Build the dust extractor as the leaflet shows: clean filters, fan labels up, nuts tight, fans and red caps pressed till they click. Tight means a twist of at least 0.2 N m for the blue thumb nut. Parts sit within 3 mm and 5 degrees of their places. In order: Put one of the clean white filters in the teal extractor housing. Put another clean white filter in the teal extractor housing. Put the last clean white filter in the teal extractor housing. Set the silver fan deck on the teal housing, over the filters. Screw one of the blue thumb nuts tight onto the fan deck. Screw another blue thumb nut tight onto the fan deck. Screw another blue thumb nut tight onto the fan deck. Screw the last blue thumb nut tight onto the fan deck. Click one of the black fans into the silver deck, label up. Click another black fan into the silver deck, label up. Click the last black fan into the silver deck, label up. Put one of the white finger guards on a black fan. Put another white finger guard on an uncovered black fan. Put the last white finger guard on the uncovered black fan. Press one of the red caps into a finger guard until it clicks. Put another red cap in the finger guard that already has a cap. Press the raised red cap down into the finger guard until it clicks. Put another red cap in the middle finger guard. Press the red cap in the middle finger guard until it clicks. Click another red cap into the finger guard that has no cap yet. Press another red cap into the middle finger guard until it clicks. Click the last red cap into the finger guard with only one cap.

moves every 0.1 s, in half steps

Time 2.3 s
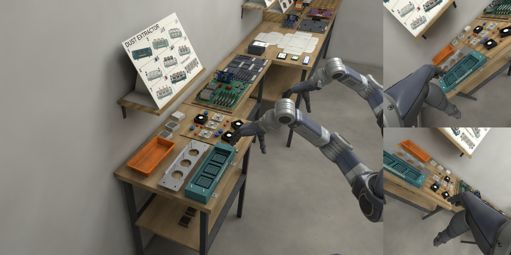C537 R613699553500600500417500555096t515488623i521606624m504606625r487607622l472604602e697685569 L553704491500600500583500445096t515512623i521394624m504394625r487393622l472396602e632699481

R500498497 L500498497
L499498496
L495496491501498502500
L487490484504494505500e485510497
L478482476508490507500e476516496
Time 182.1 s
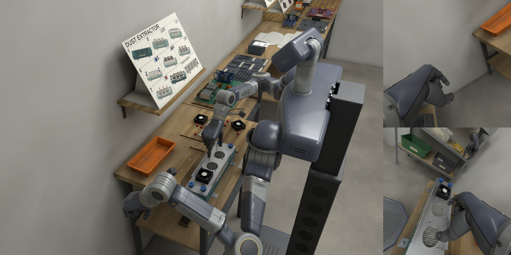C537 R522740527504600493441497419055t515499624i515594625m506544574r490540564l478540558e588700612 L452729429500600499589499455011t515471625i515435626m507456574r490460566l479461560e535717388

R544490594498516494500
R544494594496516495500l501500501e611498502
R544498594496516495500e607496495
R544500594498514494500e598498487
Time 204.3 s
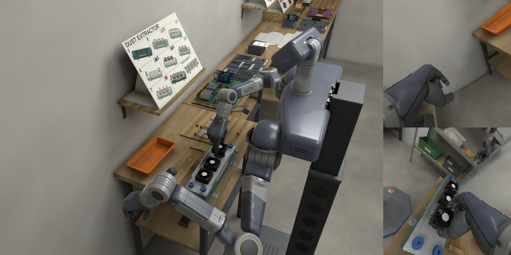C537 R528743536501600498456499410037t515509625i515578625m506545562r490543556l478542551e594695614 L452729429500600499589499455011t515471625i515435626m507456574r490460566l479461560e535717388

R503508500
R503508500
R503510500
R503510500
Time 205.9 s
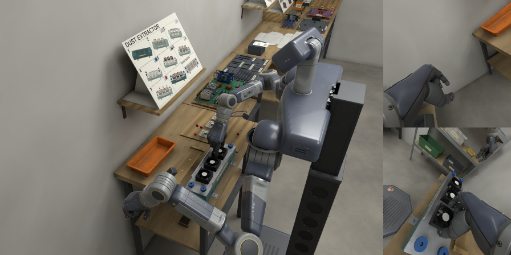C537 R528749536500600498456499410037t515509625i515578625m506545562r490543556l478542551e594698613 L452729429500600499589499455011t515471625i515435626m507456574r490460566l479461560e535717388

R501520502
R501522502t501523497
R503522500
R504518502
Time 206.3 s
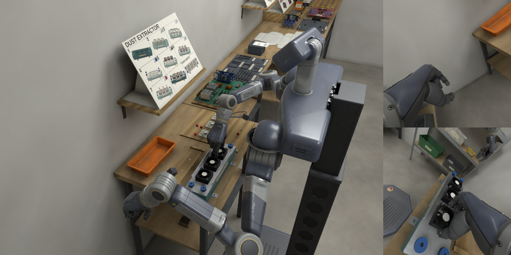C537 R528750536500600498456498410038t514508624i515577625m506545562r490543556l478542551e594698613 L452729429500600499589499455011t515471625i515435626m507456574r490460566l479461560e535717388

R503510503
R503500503
R504492502
R503488500
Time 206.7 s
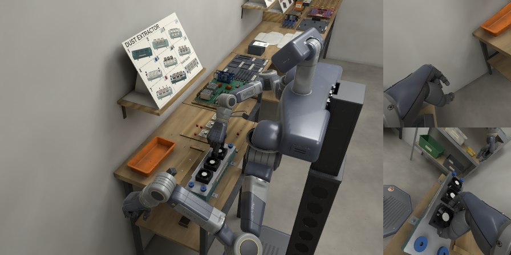C537 R528749536501600498456499410037t515509624i515578625m506545562r490543556l478542551e594698613 L452729429501600499589499455011t515471625i515435626m507456574r490460566l479461560e535717388

R503490500500500500500
R503490500t501522497i502476495
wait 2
R503498500
hold
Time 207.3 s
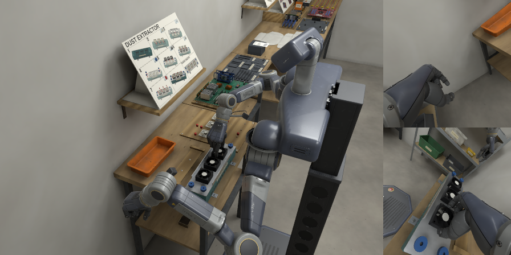C537 R528749536501600498456499410037t515509624i515578625m506545562r490543556l478542551e595699613 L452729429500600499589499455011t515471625i515435626m507456574r490460566l479461560e535717388

hold
hold
R503500500500500500500
hold
R503498500
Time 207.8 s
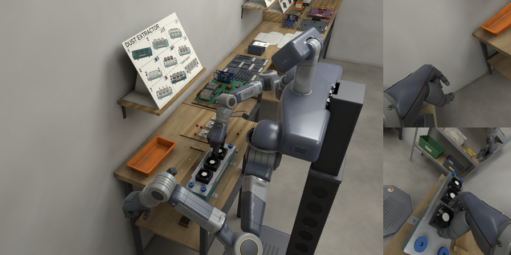C537 R528750536501600498456498410037t515509624i515578625m506545562r490543556l478542551e595699613 L452729429500600499589499455011t515471625i515435626m507456574r490460566l479461560e535717388

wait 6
R503494500t501513499i502487498
R501490502t500501500i500499500
R503488500t500499500i500501500
R503486500t500497500i500502500
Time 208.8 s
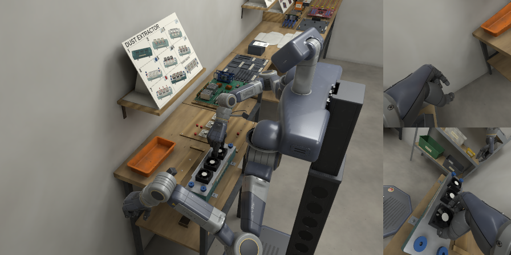C537 R528748536501600498456498410040t515507624i515580625m506545562r490543556l478542551e595698613 L452729429500600499589499455011t515471625i515435626m507456574r490460566l479461560e535717388

R502480506t500497500i500503500
R499474514t500497500
R492474538t500499500i500504500m500500502r500499501l500499501
R485482564t500502500m500499506r500500503
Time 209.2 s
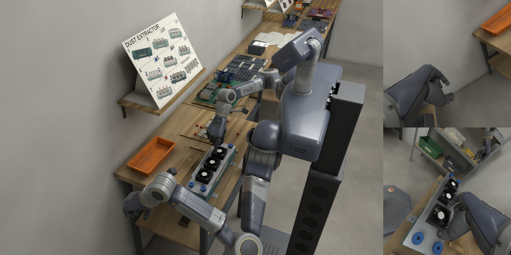C537 R528744538501600498456499410044t515505624i515582625m506545562r490543556l478541551e596696614 L452729429500600499589499455011t515471625i515435626m507456574r490460566l479461560e535717388

R481494583t500503500m500498507r500499505l500499504
R478504596m500499507r501497505l501499504e525496502
R478512599503500500500m500500506r500498506l501499506
R478516599r500500503
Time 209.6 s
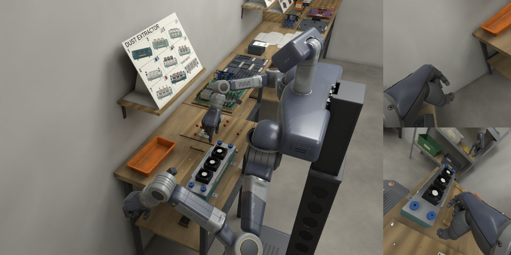C537 R522744560501600499456499410042t515507624i515585625m506543571r490540562l478540556e602696614 L452729429500600499589499455011t515471625i515435626m507456574r490460566l479461560e535717388

R477522597r500501503l501499504
R477526594501502502500m500500501r500500502l500500502e496506498
R480528586t500501500e492504499
R484528575e485508497
